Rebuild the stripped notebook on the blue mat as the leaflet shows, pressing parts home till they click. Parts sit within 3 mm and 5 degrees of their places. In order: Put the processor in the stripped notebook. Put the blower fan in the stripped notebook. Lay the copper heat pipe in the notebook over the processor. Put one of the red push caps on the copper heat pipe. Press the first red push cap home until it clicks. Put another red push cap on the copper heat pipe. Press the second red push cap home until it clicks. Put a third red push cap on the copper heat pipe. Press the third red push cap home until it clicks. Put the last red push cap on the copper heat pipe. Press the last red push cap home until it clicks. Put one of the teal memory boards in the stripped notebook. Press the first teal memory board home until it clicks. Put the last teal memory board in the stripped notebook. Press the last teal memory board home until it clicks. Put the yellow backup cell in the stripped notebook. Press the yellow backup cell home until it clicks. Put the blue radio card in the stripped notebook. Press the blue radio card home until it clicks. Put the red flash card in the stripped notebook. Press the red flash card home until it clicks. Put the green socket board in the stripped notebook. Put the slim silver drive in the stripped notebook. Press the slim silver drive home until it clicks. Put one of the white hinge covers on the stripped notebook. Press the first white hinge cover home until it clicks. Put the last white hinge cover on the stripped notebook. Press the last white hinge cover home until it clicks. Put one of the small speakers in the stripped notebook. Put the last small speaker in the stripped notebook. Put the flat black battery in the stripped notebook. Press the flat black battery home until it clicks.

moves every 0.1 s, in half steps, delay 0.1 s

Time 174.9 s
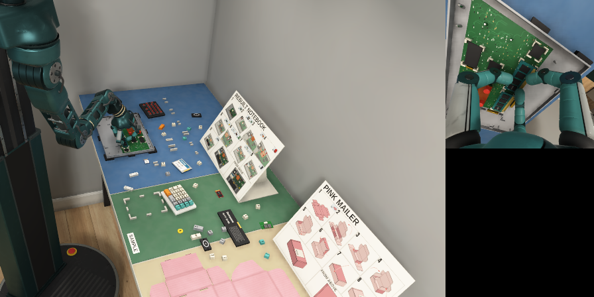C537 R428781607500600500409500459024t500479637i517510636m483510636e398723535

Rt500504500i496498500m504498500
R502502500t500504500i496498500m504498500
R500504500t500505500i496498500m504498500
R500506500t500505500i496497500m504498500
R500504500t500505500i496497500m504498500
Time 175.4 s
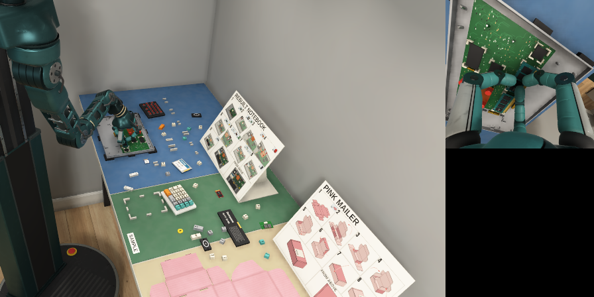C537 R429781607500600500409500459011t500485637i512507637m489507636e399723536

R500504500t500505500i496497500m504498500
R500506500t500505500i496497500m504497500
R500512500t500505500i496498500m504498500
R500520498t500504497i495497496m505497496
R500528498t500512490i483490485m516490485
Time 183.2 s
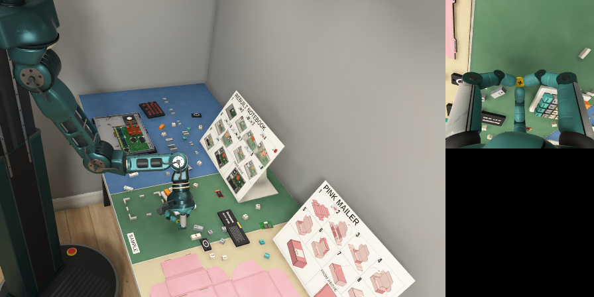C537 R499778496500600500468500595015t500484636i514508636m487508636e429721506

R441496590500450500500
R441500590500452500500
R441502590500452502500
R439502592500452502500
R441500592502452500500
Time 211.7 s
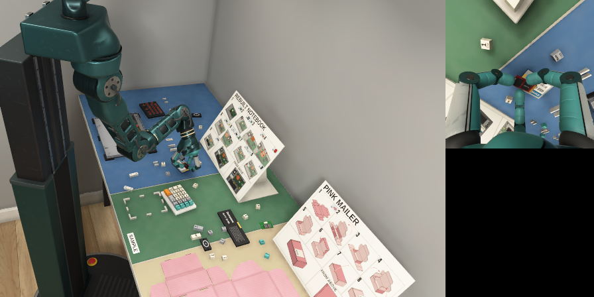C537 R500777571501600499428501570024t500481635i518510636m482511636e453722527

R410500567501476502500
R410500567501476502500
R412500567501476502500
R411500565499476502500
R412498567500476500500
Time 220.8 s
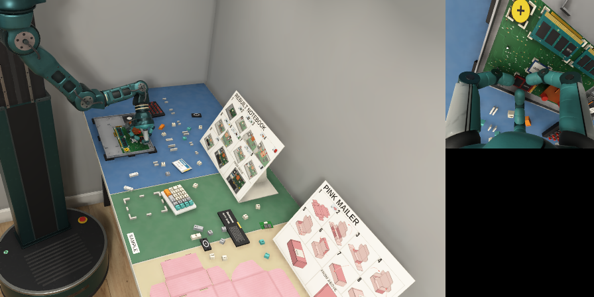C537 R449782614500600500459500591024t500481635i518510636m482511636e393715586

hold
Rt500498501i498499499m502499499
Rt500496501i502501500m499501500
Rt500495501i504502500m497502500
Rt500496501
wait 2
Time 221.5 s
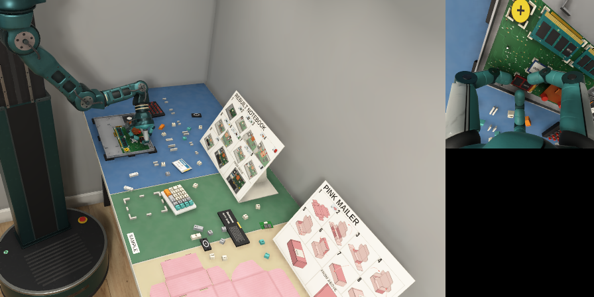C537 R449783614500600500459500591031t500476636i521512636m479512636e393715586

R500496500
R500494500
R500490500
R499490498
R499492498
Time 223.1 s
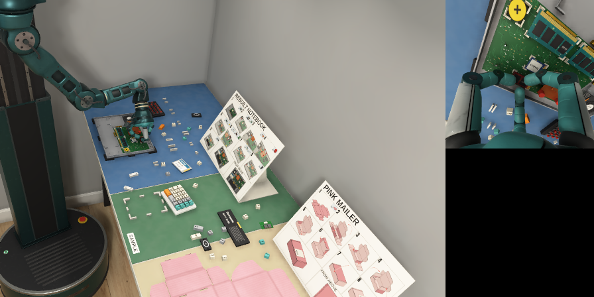C537 R448781615500600500459500591017t500484637i515508636m485508636e393715586

R498502501t500504500i496498500m504498500
R498504501t500504500i496498500m504497500
R498504501t500505500i496498500m504497500
R501504502t500505500i496498500m504497500
R500504500t500505500i496498500m504497500
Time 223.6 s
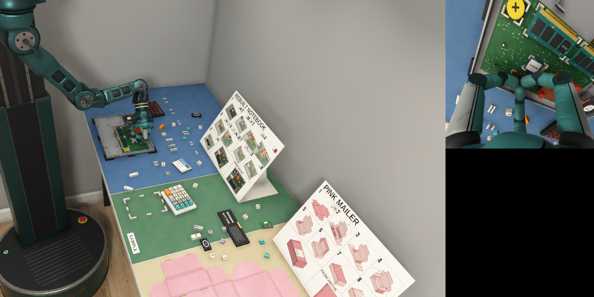C537 R448782615500600500459500591003t500491637i509505636m491505637e393715586

R500504500t500504500i496497500m504497500
R499506498t500505496i493496495m507496495
R499516498t500514488i482490483m518490483
R499524498t500522480i475485471m526485470
R497526499t500522480i474485470m527485469
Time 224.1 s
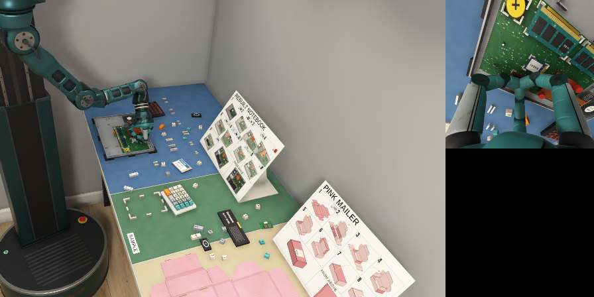C537 R448782616501600500459500591000t500494635i506504635m494504635e393715587

R497532499t500521481i474485471m526485470
R497536499t500521482m526485471
R497538499
Ri474485472
hold
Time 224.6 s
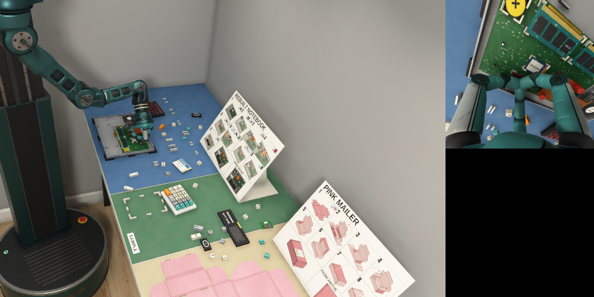C537 R448783616501600501459500591000t500494635i506504635m494504635e394714587

hold
R497512499t500520483i475486473m525485472
R499484494t500509491i485491485m515491484
R502450478t500489499i506503497m494503497
R508424455500498500500t500478501i520511501m480511501
R509436423500494500500t500477503i521512503m479512503
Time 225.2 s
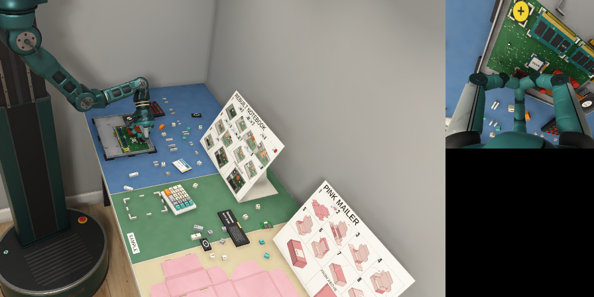C537 R449776613500600500458500591002t500489634i508504632m492504633e393716585

R515464399500494500500t500484502m484509503
R519484390500494500500
R522490391498494501500
R522490391498492501500
R522490391500492500500
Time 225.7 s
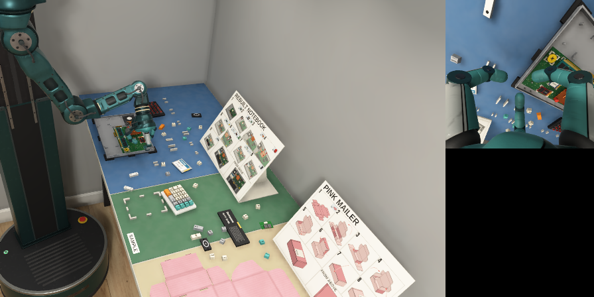C537 R454768586500600500453499588046t500469636i527516637m473515636e389722572

R519490390499494498500
R518490389499494498500
R519490390498494501500
R522490391498494501500
R523490393499494498500
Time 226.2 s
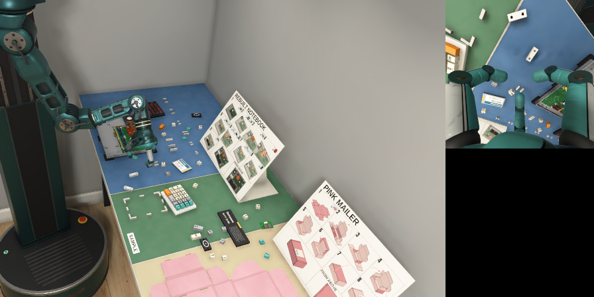C537 R459765557499600501448499585046t500469636i527516637m473516636e387724560

R520490392499494498500
R519490390497494499500
R519490390497494499500
R522490391500494500500
R523490393500494500500
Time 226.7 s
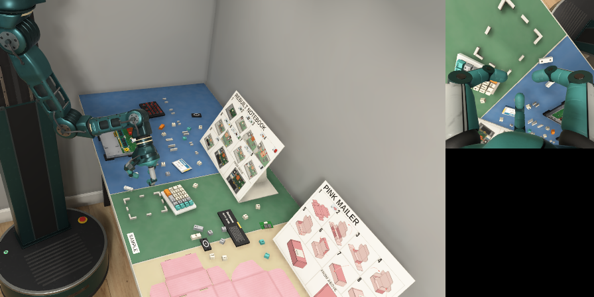C537 R464763528500600500443499582046t500469636i527516637m473516636e391723551

R522490391499494498500
R519490390499494498500
R519488390499494498500
R522488391497494499500
R522490391497492499500
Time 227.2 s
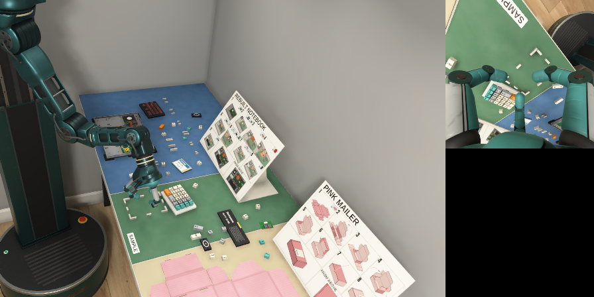C537 R470760499500600501438499579046t500469636i527516637m473516636e399718538

R522490391500492500500
R519490395500494500500
R518490402499496498500
R513492421499496498500
R509492443
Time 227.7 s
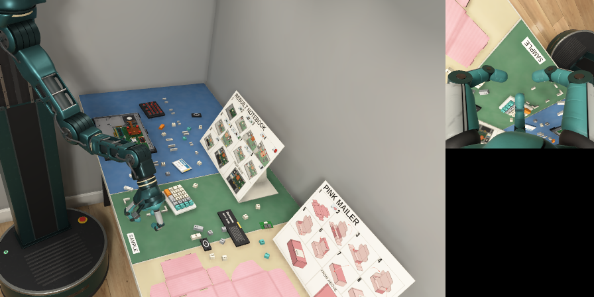C537 R475758472499600501434499575046t500469636i527516637m473516636e408706522

R506496472497498499500
hold
hold
hold
hold
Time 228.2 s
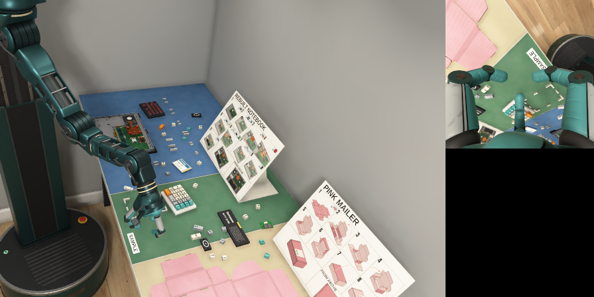C537 R476757467500600500433500574046t500469636i527516637m473516636e410702517

B505500505
B515500513
B526501524
B536501534
R507506497 B545502542
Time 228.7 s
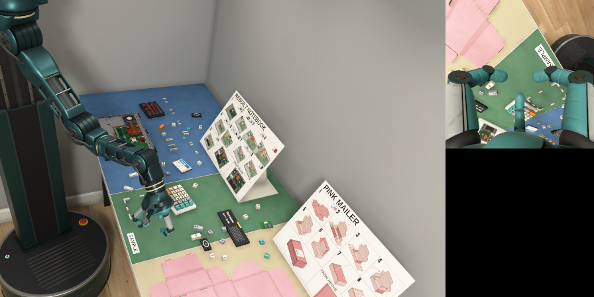C537 R485756468500600500429500571046t500469636i527516637m473516636e416702516

R506504499 B553502548
B559503554
B564503559
B567504562
B570504564
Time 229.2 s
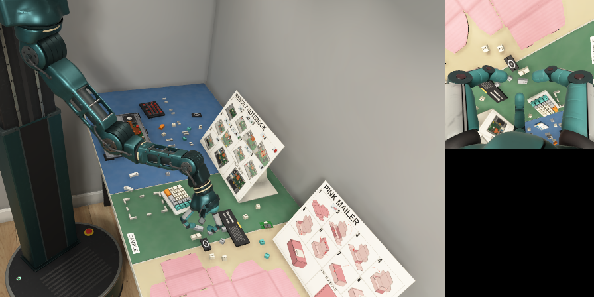C537 R524757475500600500417500556046t500469636i527516637m473516636e444702509

B569504563
B567504560
B563504557
B557503552
B551503546
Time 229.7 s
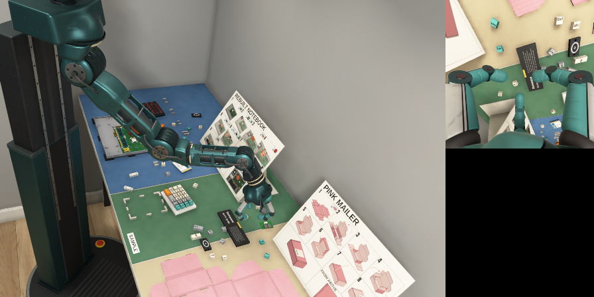C537 R566757493500600500407500536046t500469636i527516637m473516636e481702508

B542502538
B533502529
B523501519
R494496499 B513501510
R494496497
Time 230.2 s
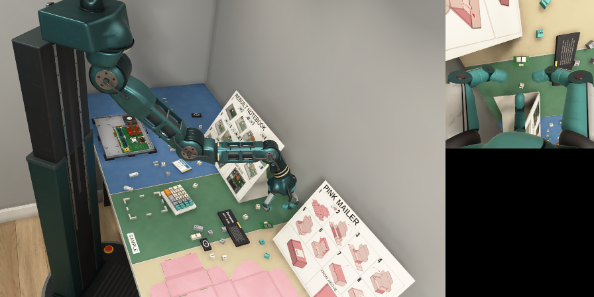C537 R586757506499600500403500525046t500469636i527516637m473516636e502702512

hold
hold
hold
hold
hold
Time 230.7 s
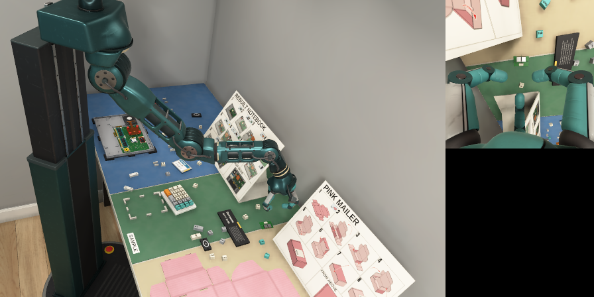C537 R586757506500600500403500525046t500469636i527516637m473516636e503702511

hold
hold
hold
R500504500
R500518500e500516500
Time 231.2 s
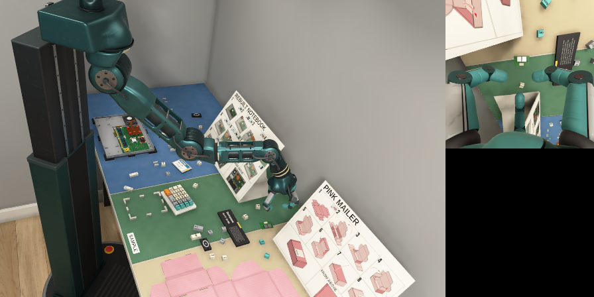C537 R586757506500600500403500524046t500469636i527516637m473516636e503702511

R500534500e500534500
R500548500e500544500
R500550500e500544500
R500546500e500542500
R500542500e500542500
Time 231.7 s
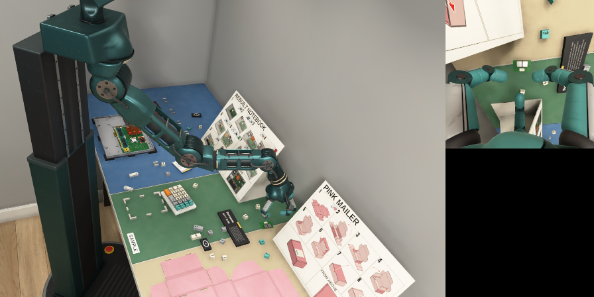C537 R586768506500600500403500524046t500469636i527516637m473516636e503710512

R500542500e500542500
R500536500e500542500
R500520500e500534500
hold
hold
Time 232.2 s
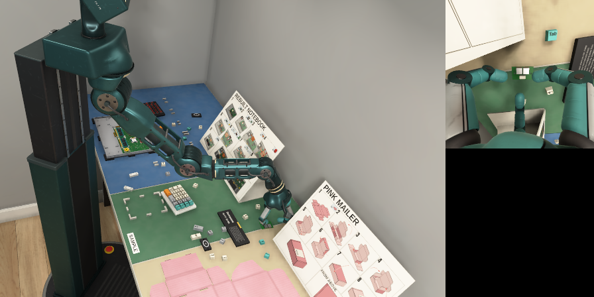C537 R586776506500600500403500525046t500469636i527516637m473516636e503720512

R500500500
hold
hold
R496504504
R489508511
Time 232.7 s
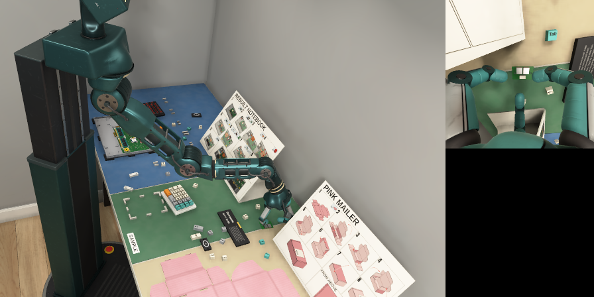C537 R586776506500600500403500524046t500469636i527516637m473516636e503721511

R487510513
R493508507
R500508502
R500510500
R500508500
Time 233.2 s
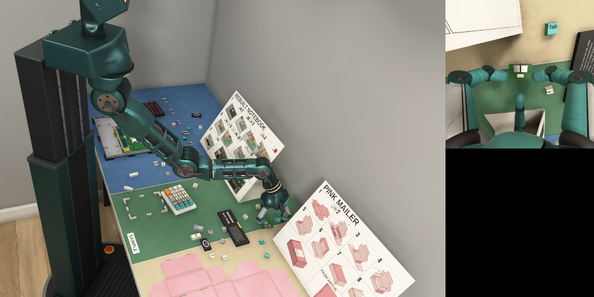C537 R584778508500600500403500524046t500469636i527516637m473516636e501723512

hold
R500502500
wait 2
R500502500
R498516500502498500500
R498532502
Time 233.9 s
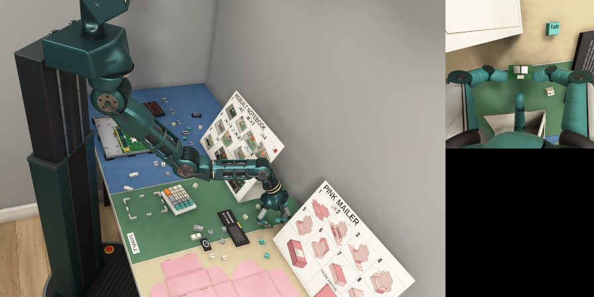C537 R584779508500600500403500524046t500469636i527516637m473516636e501723512

R498534500
R500526500
R500516500
R500508500
R500502500500500498500
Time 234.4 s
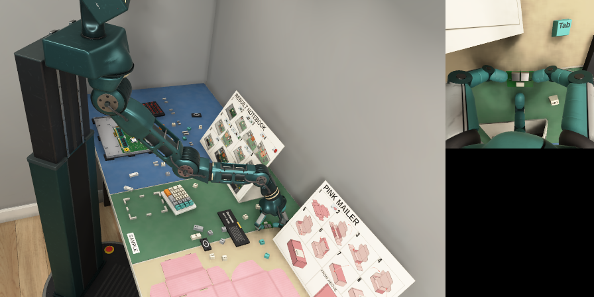C537 R584786508500600501403499524046t500469636i527516637m473516636e501723512

hold
hold
Rt500501500i498499500m502499500
Rt500507500i496498500m504498500
Rt500509500
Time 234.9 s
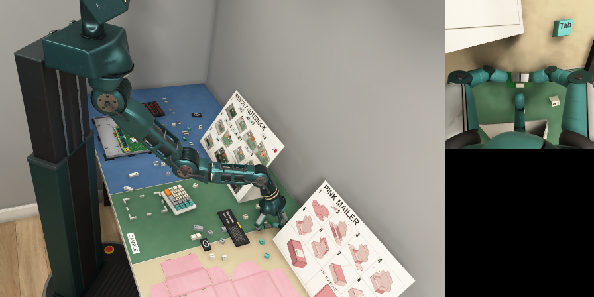C537 R584786508500600501403500524044t500469636i526515636m474515636e501723512

Rt500505500i496498500m504498500
Rt500503500i496498500m504498500
Rt500499500i498499500m502499500
Rt500500499i498499499m502499499
Rt500501498i497498498m503498498
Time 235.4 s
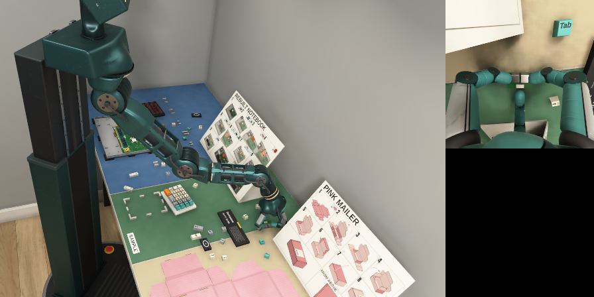C537 R584786508500600501403500524033t500476636i522513636m479512636e501723512

hold
Rt500503499i496498498m503498498
Rm502499499
R500500500
hold
Rt500503499
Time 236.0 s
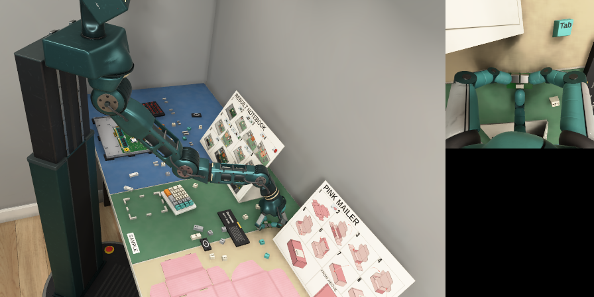C537 R584786508500600501403500524029t500476636i521512636m483510634e501723512

R500492500
R500484500
R498476500
R494472501
R474466503500504500500
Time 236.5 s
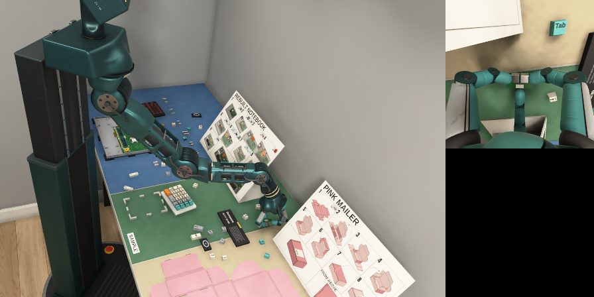C537 R584783508500600501403500524029t500476636i521512636m483510634e500723512

R449464507500510500500
R418474512500514502500
R400488516500516502500
R390498515500516502500
R388500514500516502500
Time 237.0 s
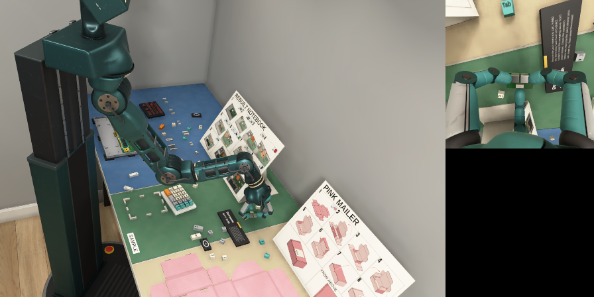C537 R565776511501600500406501534029t500476636i521512636m483510634e487734514

R388502516500518502500
R390502515500518502500
R394502515500516502500
R400500514500514502500
R420502512500512502500
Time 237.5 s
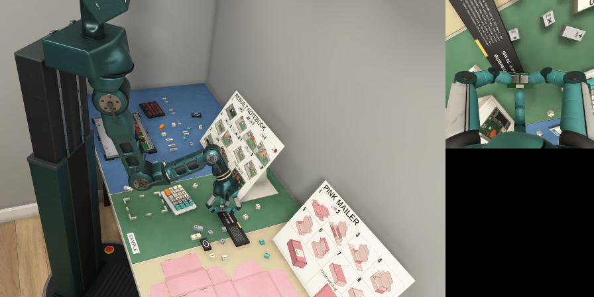C537 R537776514501600500412501547029t500476636i521512636m483510634e463745515

R445502508500510502500
R472502503
hold
hold
hold
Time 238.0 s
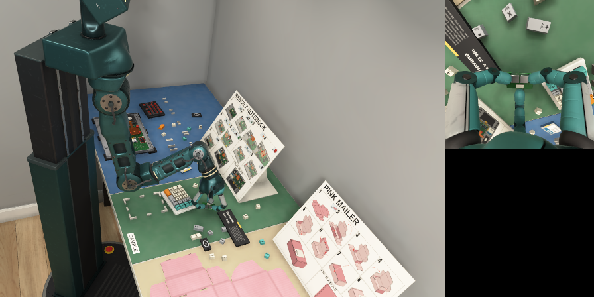C537 R527777516500600500415500552029t500476636i521512636m483510634e452747515

B497500498
Ri496497498 B489500492
Ri496497498 B478500485
Ri496496498 B466500481
Ri497496498 B456500478
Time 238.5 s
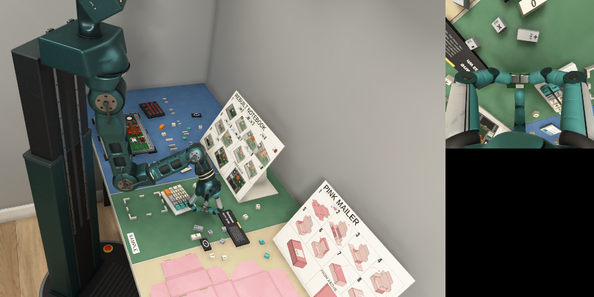C537 R521777512500600500418500557029t500476636i521512636m483510634e449747515

Ri497496498 B447500471
Ri497496498 B440501464
Ri497496498 B435501458
Ri497496498 B433501454
R498498500i497496498 B434501453
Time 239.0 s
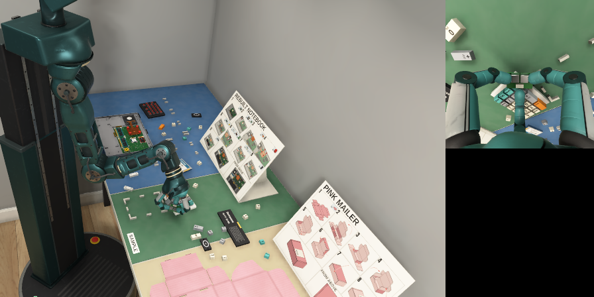C537 R491777509500600500427500568029t500476636i521512636m483510634e421747522

Ri497496498 B435501452
Ri497496498 B439501454
Ri497496498 B445501458
Ri497496498 B454500463
Ri497496498 B463500471
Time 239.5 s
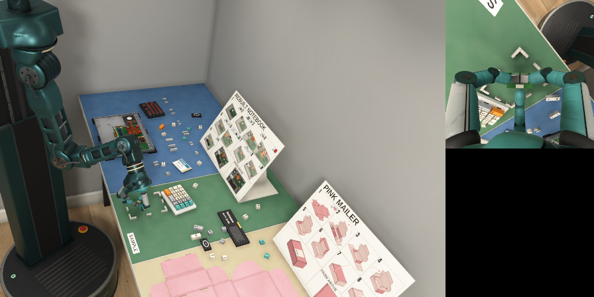C537 R458776510500600500439500579029t500476636i521512636m483510634e391747534

Ri497496498 B474499478
Ri497496498 B485499486
R504502499i497496498 B495499495
Ri497496498 B500499506
R504502499i497496498 B501499518
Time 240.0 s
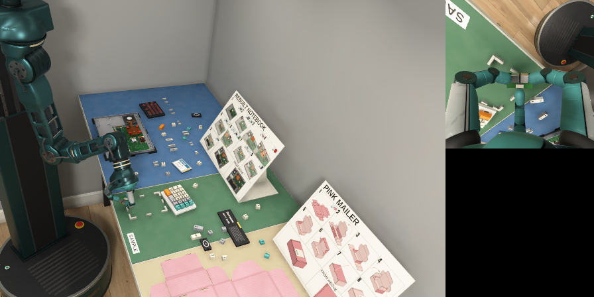C537 R448776512500600500443500582029t500476636i521512636m483510634e380747540

Ri497496498 B500499531
Ri497496498 B500499541
R499498504i497496498 B500499551
Ri497496498 B500499559
Ri497496498 B500499566
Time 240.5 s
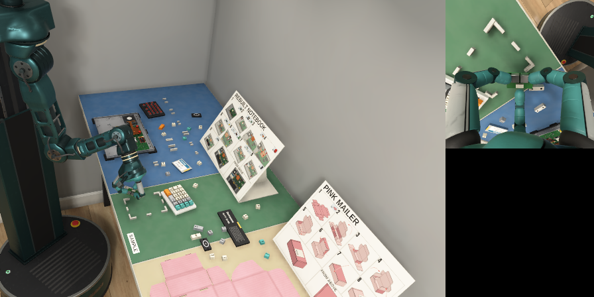C537 R454776526500600500432500573029t500476636i521512636m483510634e383747544

Ri497496498 B500499572
Ri497496498 B500499577
R498500502i497496498 B500499580
Ri497496498 B500499582
Ri497496498 B500499582
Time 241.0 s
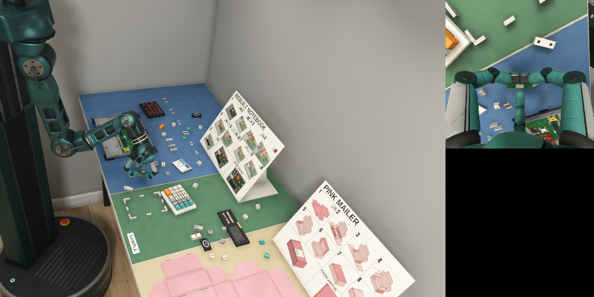C537 R458777555500600500414500552029t500476636i521512636m483510634e385747552

Ri497496498 B500499580
Ri497496498 B500499577
Ri497496498 B501499572
Ri497496498 B501499566
Ri497496498 B501499560
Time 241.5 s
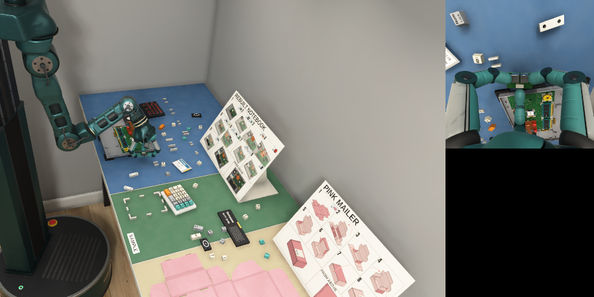C537 R454777585500600500403500526029t500476636i521512636m483510634e384747561

Ri497496498 B500499551
R501500498i498496498 B500499541
Ri498496498 B500499531
Ri498496498 B501499520
Ri498495498 B501499509
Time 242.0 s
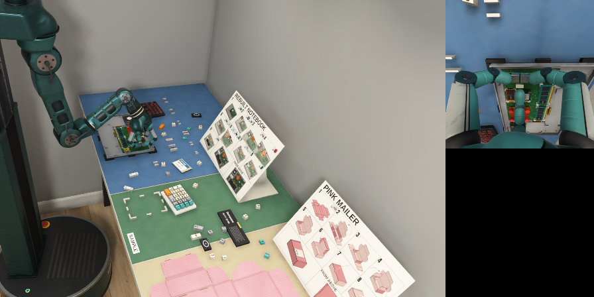C537 R449777600500600500400500510029t500476636i521512636m483510634e383747567

R501500498i498495498
R501500498t500504498i498495498
Ri498495498
Ri498495498
Rt500503498i497495498
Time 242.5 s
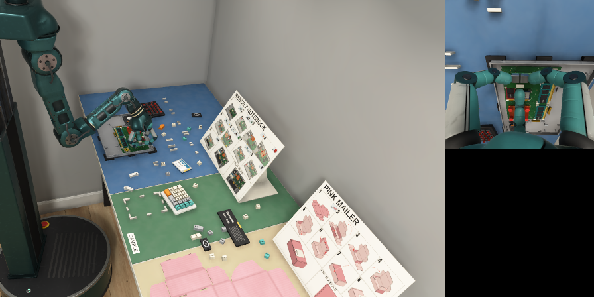C537 R449777601500600500400500509029t500476636i522512636m483510634e383747567

Ri497495498
Ri497495498
Ri497495498
Ri497495498
Ri497495498
R499502502i497495498 B500500500
R493506503i497495498
